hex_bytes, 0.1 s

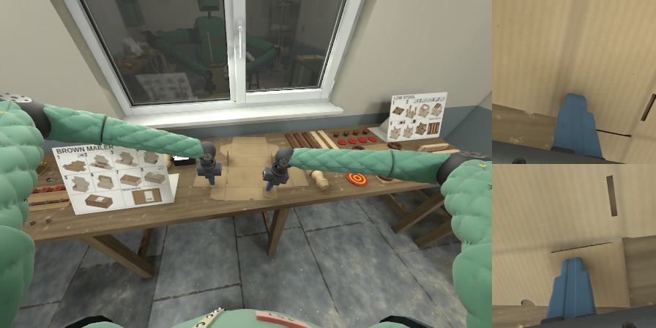R 111 650 513, -26 97 0, 97 26 1, 0. L -175 657 557, -1 100 1, 100 1 1, 0. Base. Head 0 43. Camera 672, 0 69 73, 100 0 0

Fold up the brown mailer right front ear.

806803805800800800FFE7ED7F579F800800800FFF800800800800800
